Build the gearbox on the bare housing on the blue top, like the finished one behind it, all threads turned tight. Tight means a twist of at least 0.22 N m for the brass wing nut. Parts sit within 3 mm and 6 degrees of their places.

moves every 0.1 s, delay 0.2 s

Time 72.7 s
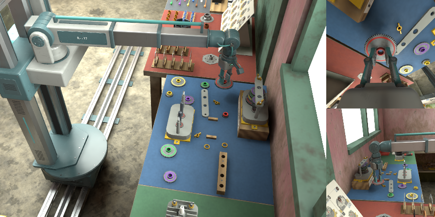C545 R568757553500600500413500451022e545702557

R451473459
R451474459
R451475459
R450475458
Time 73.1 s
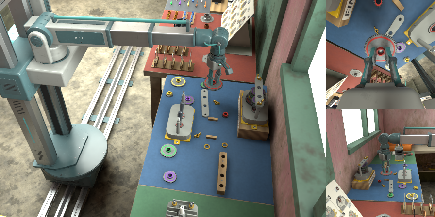C545 R552747540500600500413500451022e530693546

R450476458499499500500
R449479458
R450484458
R453493460
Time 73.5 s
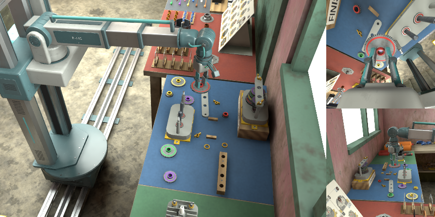C545 R536739527500600500413500451022e514686535

R458504465
R470514475
R481520484
R490518492
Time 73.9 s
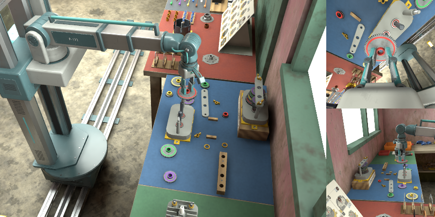C545 R520738514500600500413500450022e499684525

R496513496
R498506499
hold
hold
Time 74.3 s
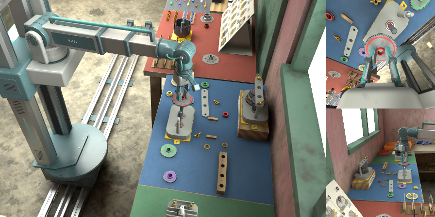C545 R517744511500600500413500450022e494689522

hold
R500499500
hold
R500501500
R500506500
R500509500
R500510500
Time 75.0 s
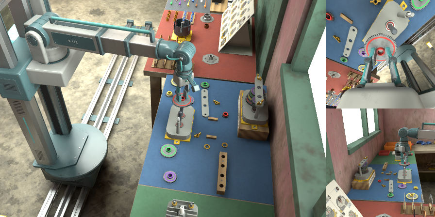C545 R517744511500600500413500450022e494690521

R500509500
R500510500
R500511500
R500512500
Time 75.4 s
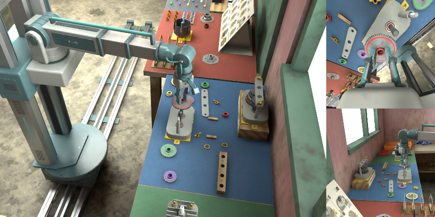C545 R517748511500600500413500450022e494693521

R500512500
R499512500
R499516500
R500524500
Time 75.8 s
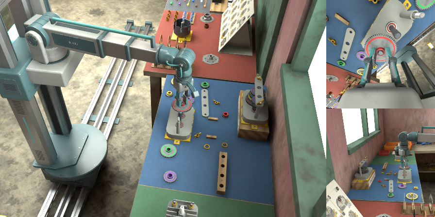C545 R517752511500600500413500450022e494696521

R500531500
R500535500
R500530500
R500520500
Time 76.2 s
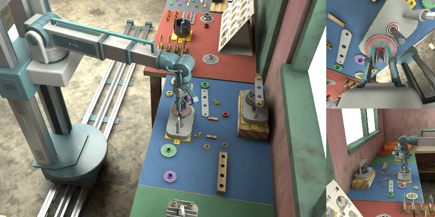C545 R517761511500600500413500450022e494702521

R500509500
hold
hold
R500499500
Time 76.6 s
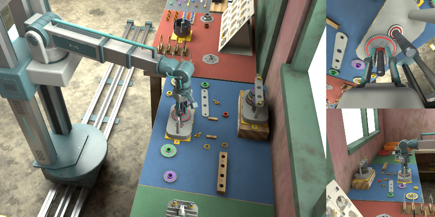C545 R517767511500600500413500450022e494709521

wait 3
R500500500500500500510
R500502500
hold
R500500500
R500490500
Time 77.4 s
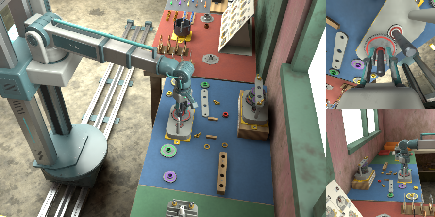C545 R517767511500600500413500450030e494709521

R500477500
R500462500
R500453500
R503450501
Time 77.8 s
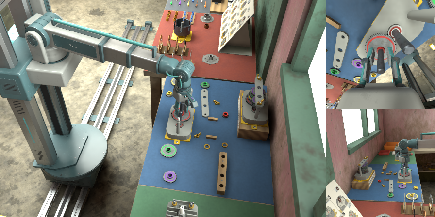C545 R517765511500600500413500450033e494707521

R507453501
R520465503
R534479505501500500506
R549496507
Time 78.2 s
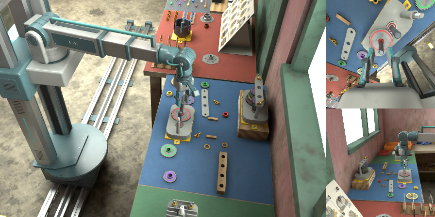C545 R518749511500600500413500450033e495694522

R559509508
R564519509500500500500
R565524509
R564528509
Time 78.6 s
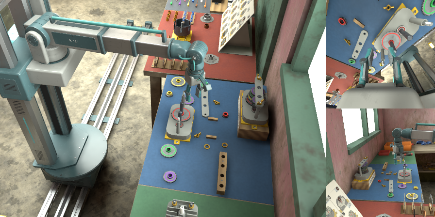C545 R531745513500600500413500450039e508690522

R562531509
R558534508
R552536507
R540534506
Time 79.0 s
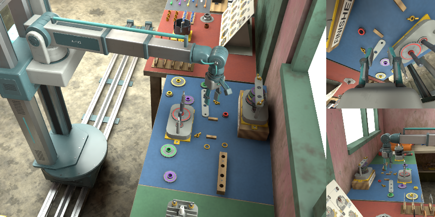C545 R552754515500600500413500450039e529698523

R527530504
R514522502
R507515501
hold
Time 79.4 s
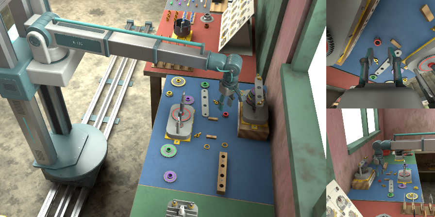C545 R567765517500600500413500450039e544707525

hold
hold
hold
R499506500
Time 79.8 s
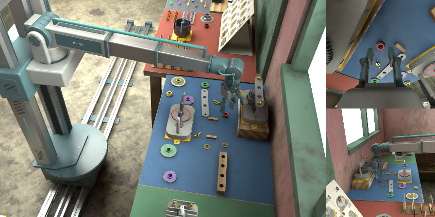C545 R569769518500600500413500450039e545711525

R500513500
R500518500
R500518500
R500515500
R500511500
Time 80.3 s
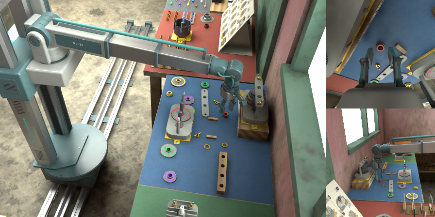C545 R569772518500600500413500450039e545714525

R500507500
R500504500500500500471
hold
hold
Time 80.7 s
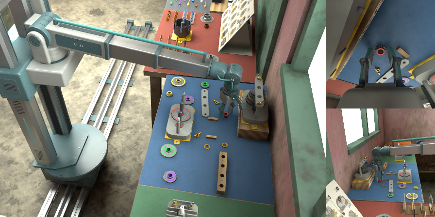C545 R569776518500600500413500450039e545717525

hold
hold
hold
hold
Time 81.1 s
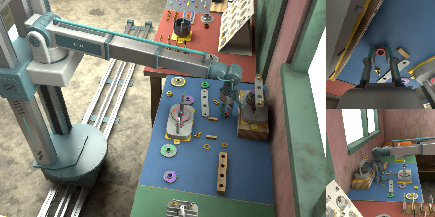C545 R569777518500600500413500450023e545718525

hold
R498487499
R495474498
R484458494
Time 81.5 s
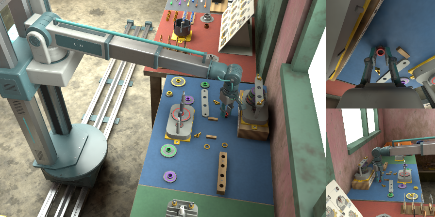C545 R569777518500600500413500450022e545718525

R472450489
R459449484
R449454480
R443461478500499500500
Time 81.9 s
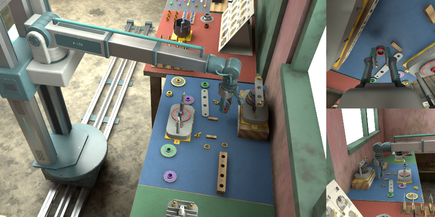C545 R565766516500600500413500450022e541708523

R439466476
R437470475
R436473475
R436477475
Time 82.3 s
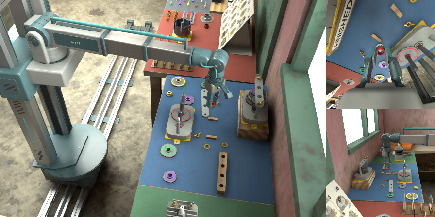C545 R547752509501600500414501450022e524696518

R437482476
R446490479
R457498483500499501500
R474504489
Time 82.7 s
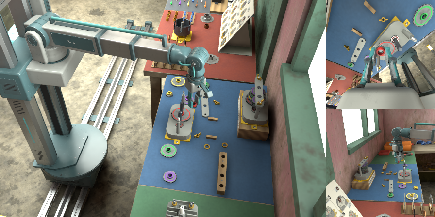C545 R526743501501600500414501450022e503689512

R486507494
hold
hold
hold
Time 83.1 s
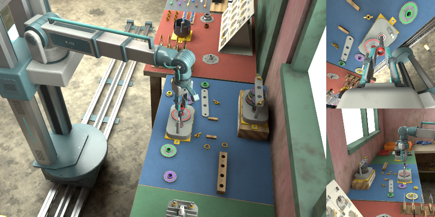C545 R514743497500600500414500449022e493689509

hold
R500504500499500499500
R500509500498500498500
R500511501
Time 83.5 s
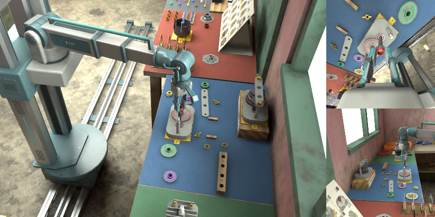C545 R514744497500600500414500449022e492690509

R500511501
R500510500
R500512500
R500513500
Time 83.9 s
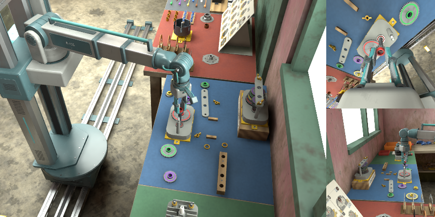C545 R514748497502600499414501449022e491692510

R500514500
R500513500
R500514500
R500520500
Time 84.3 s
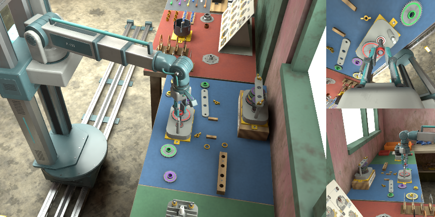C545 R514752497501600499414501449022e491696510

R500528500
R500534500
R500535500
R500527500
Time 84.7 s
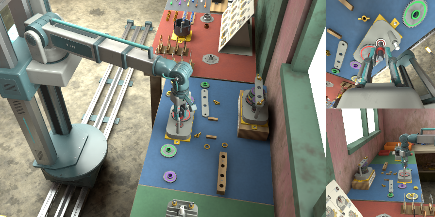C545 R514759497501600499414501449022e491701510

R500516500
hold
hold
hold
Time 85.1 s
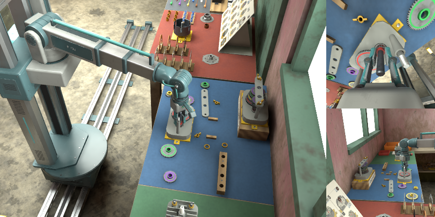C545 R514767497502600498414501449022e491709510

R500500500
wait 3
R500501500500500500511
R500502500
hold
R500500500
R500489500
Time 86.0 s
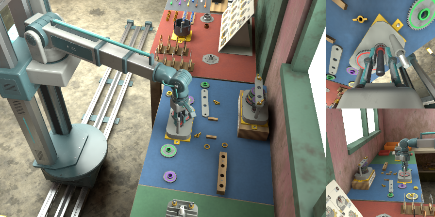C545 R514767497502600498414501449024e491709510

R500475500
R500459500
R500450501
R500447505
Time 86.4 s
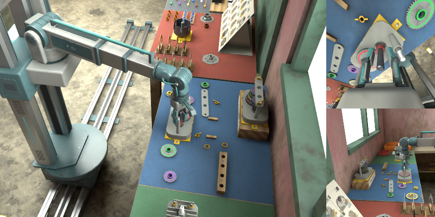C545 R514763497502600498414501449033e491707510

R500451513
R500461529
R501473546501500501506
R501485561
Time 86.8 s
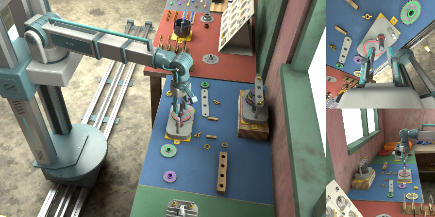C545 R514746499502600498414501449033e491693511

R501495569
R501502573
R501507574
R501509574
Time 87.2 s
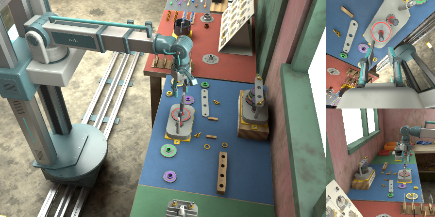C545 R515741519501600499414500449039e491687526

R501510573
R501512573
R501514573
R501520571501500501500
